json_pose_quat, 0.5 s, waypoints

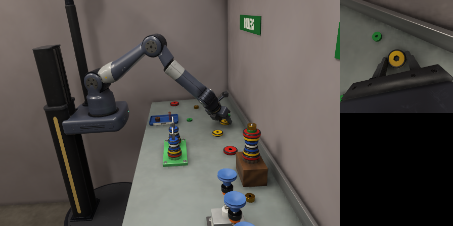R 701 -35 18, 46 46 -76, 71 -70 0, 51. Base. Camera 487 -1329 580, -5 93 -36, 100 2 -9
{"arm": {"position": [0.701, -0.035, 0.018], "rotation": [0.132, -0.865, -0.363, -0.320], "gripper": 0.051}, "base": [0.000, 0.000, 0.000]}

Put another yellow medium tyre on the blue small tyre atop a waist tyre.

{"arm": {"position": [0.695, -0.040, 0.040], "rotation": [0.131, -0.867, -0.359, -0.320], "gripper": 0.043}}
